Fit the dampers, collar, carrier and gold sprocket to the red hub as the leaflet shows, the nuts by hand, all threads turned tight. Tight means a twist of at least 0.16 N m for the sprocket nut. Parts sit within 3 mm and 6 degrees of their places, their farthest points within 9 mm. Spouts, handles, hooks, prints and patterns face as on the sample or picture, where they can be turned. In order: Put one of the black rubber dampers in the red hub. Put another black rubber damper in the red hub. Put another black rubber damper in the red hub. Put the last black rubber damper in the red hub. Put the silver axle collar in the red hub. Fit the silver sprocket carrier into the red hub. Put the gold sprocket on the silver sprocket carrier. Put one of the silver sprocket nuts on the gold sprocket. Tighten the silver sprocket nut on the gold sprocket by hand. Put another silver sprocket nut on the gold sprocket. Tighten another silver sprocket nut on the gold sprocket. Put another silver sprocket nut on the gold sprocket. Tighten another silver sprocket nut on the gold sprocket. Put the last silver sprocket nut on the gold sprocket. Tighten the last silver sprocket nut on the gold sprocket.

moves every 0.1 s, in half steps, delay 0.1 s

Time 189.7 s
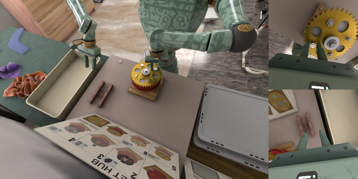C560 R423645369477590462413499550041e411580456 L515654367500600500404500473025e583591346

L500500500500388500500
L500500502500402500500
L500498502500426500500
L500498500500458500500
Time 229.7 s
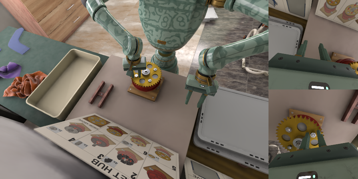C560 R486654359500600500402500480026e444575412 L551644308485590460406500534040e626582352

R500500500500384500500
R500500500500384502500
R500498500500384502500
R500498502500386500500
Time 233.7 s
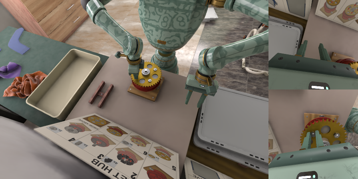C560 R487655359500600500496500600026e443578412 L551644308485590460406500534040e626582352

R500498502500384500500
R500498502498382500500
R500498502498384500500
R500498500500384502500
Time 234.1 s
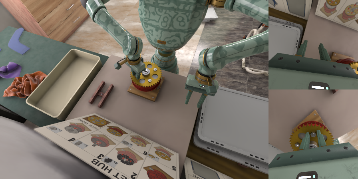C560 R486654359500600500421500561026e443576412 L551644308485590460406500534040e626582352

R502498500500384502500
R502500502500382500500
R500500502500384500500
R500498500500386500500
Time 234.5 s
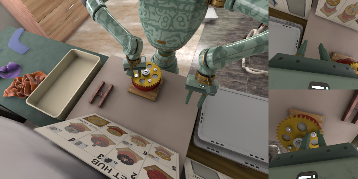C560 R487655359500600500402500479026e444575412 L551644308485590460406500534040e626582352

R500498500500384500500
R500500502498384500500
R500500502498386500500
R500498502500384500500
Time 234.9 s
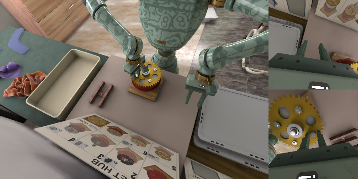C560 R486655359500600500462500407026e444574412 L551644308485590460406500534040e626582352

R500498500500384502500
R500498500500386502500
R500498502500388500500
R500500502500404500500
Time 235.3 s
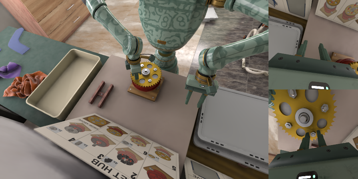C560 R486654359500600500536500407026e445572412 L551644308485590460406500534040e626582352

R500500502500430500475
R502500500500486500500
R500500500500544500500
R500500500500584500500
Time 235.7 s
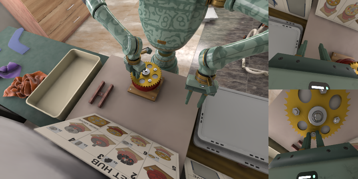C560 R486654359500600500562500422018e445572412 L551644308485590460406500534040e626582352

R500500500500606500500
R502500500500614500500
R502500500500616498500
R502500500500616498500
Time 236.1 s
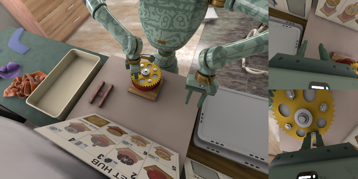C560 R486654359500600500478500402018e444574412 L551644308485590460406500534040e626582352

R502500500500616498500e498500502
R500500500500616500500
R500500500500616500500
R500500498500616500500
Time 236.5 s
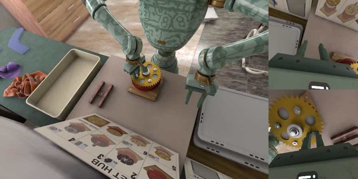C560 R486655359500600500417500444017e444574412 L551644308485590460406500534040e626583352

R500500500500616500500
R500500500500614500500
R500500500500616500500
R500500500500616500500
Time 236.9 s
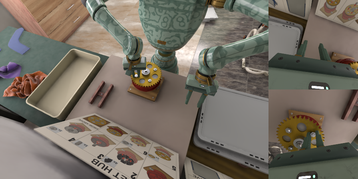C560 R487655359500600500404500527017e444576412 L551644308485590460406500534040e626583352

R500500500500616500500
R500500500500616500500
R500500500500616500500
R500500500500616498500
